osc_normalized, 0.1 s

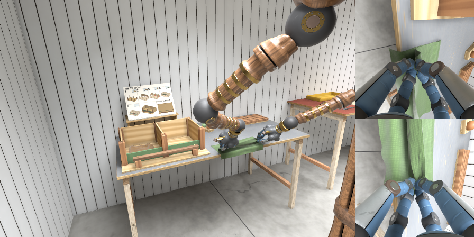R 732 -162 48, 73 21 -66, 58 -69 43, 2, tips 0 -11 181, 7 1 179, 1 11 184, -10 -4 184. L 723 156 53, 62 -1 -78, 56 70 44, 0, tips 0 11 182, 12 0 183, 0 -6 182, -14 3 175. Base. Camera -406 814 683, 92 -27 -30, -30 -95 -7

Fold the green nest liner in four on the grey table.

[-0.016, -0.001, -0.016, 0.039, -0.041, 0.053, 1.00, 0.000, 0.000, 0.000, 0.000, 0.000, 0.000, 0.000, 0.000, 0.000, 0.000, 0.000, 0.000, -0.016, 0.002, -0.020, 0.002, -0.023, 0.000, 1.00, 0.000, 0.000, 0.000, 0.000, 0.000, 0.000, 0.000, 0.000, 0.000, 0.000, 0.000, 0.000, 0.000, 0.000, 0.000]
